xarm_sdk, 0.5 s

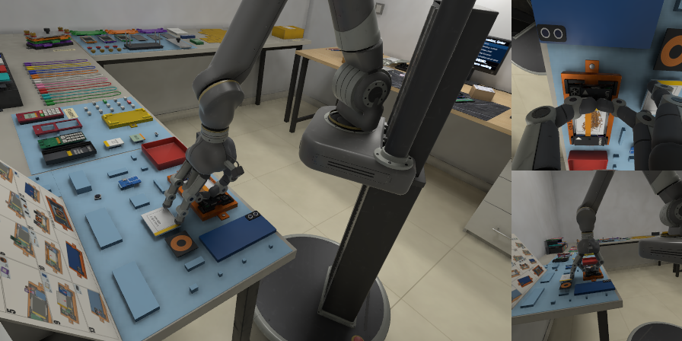R 333 324 33, 7 -1 -100, 50 87 2, 0, tips 0 -12 158, 30 95 176, 0 8 161, -30 96 176. Base. Camera 47 863 534, 25 -79 -56, -92 -37 10
arm.set_servo_cartesian([333.3, 324.0, 33.0, 178.8, 3.6, 150.0])
arm.set_gripper_position(0)
arm.move_thumb(0.0, -12.4, 158.1)
arm.move_index(30.3, 94.9, 175.8)
arm.move_middle(0.0, 8.3, 160.8)
arm.move_ring(-30.3, 95.7, 175.9)
base.move(0.0, 0.0, 0.0)

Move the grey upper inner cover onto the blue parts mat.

arm.set_servo_cartesian([333.3, 323.6, 39.8, 178.9, 1.9, 150.0])
arm.move_thumb(0.0, 1.6, 148.1)
arm.move_index(30.3, 95.0, 175.6)
arm.move_middle(0.0, -14.7, 143.7)
arm.move_ring(-30.3, 94.1, 176.2)
base.move(-0.1, 0.0, 0.0)
